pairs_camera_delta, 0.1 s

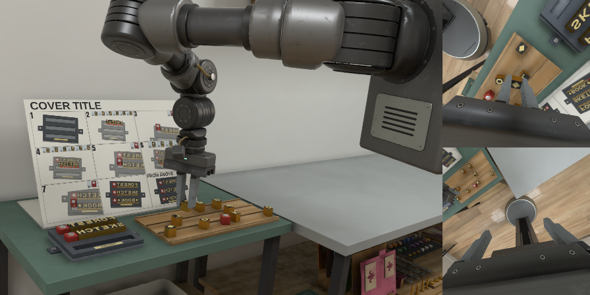R 341 -205 1009, -10 97 21, 92 1 39, 110. L -81 124 1080, -10 97 21, -88 -18 44, 20. Camera 430, 10 -97 -21

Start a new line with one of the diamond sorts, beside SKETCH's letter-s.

R: position x=+0 y=+0 z=+0 rotation rx=+0.1 ry=+0.0 rz=+0.0 | L: position x=-42 y=+3 z=-40 rotation rx=-1.1 ry=+7.8 rz=+2.2 grip=-20
